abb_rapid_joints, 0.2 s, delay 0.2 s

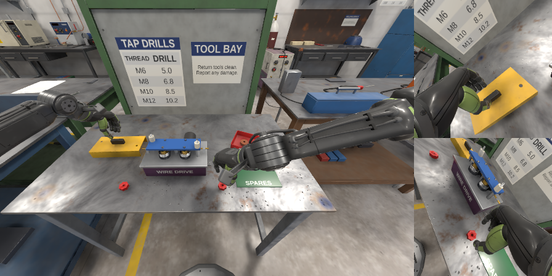R joints 125 35 -126 133 62 -44 76, 387 -55 914, 0 0 -100, 82 58 0, 29, tips 15 16 124, 15 78 125, 6 43 74, -10 40 66, -21 39 60. L joints 93 64 -87 79 83 -59 13, 592 412 938, 1 -1 -100, -100 7 -1, 32, tips 15 -24 124, 21 -70 125, 4 -71 125, -12 -72 121, -28 -74 109. Torso joints 339. Base. Head 0 40. Camera 107 1 1318, 76 0 -64, 0 -100 0
T_ROB_R: MoveAbsJ [125.2,35.0,-125.5,132.7,61.7,-44.1,76.4], vmax, fine, tool0;
T_ROB_R: g_MoveTo 29.3;
T_ROB_R: Set_thumb [15.0,16.3,124.4];
T_ROB_R: Set_index [15.1,77.7,125.3];
T_ROB_R: Set_middle [6.3,43.4,74.2];
T_ROB_R: Set_ring [-9.7,40.0,65.9];
T_ROB_R: Set_little [-20.7,39.1,59.5];
T_ROB_L: MoveAbsJ [92.9,63.5,-87.4,79.1,82.6,-58.5,13.3], vmax, fine, tool0;
T_ROB_L: g_MoveTo 31.5;
T_ROB_L: Set_thumb [15.1,-24.0,124.1];
T_ROB_L: Set_index [20.7,-70.3,125.3];
T_ROB_L: Set_middle [3.9,-70.7,125.2];
T_ROB_L: Set_ring [-12.2,-71.9,121.4];
T_ROB_L: Set_little [-27.8,-73.6,109.3];
Set_torso [339.3];
Set_base [0.0,0.0,0.0];
Set_head [0.0,40.0];

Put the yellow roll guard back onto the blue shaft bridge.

T_ROB_R: MoveAbsJ [125.3,34.8,-125.5,132.5,61.9,-44.1,76.3], vmax, fine, tool0;
T_ROB_R: g_MoveTo 30.0;
T_ROB_R: Set_thumb [15.1,16.3,124.4];
T_ROB_R: Set_index [15.1,78.2,125.4];
T_ROB_R: Set_middle [6.3,43.5,74.7];
T_ROB_R: Set_ring [-9.7,40.0,66.0];
T_ROB_R: Set_little [-21.3,39.1,59.0];
T_ROB_L: MoveAbsJ [92.3,63.7,-87.6,79.4,81.9,-58.0,14.5], vmax, fine, tool0;
T_ROB_L: g_MoveTo 33.7;
T_ROB_L: Set_thumb [15.1,-22.3,124.1];
T_ROB_L: Set_index [20.7,-70.6,125.3];
T_ROB_L: Set_middle [3.8,-71.1,125.2];
T_ROB_L: Set_ring [-12.3,-71.9,121.5];
T_ROB_L: Set_little [-27.7,-73.3,109.3];
Set_base [0.1,0.0,0.0];
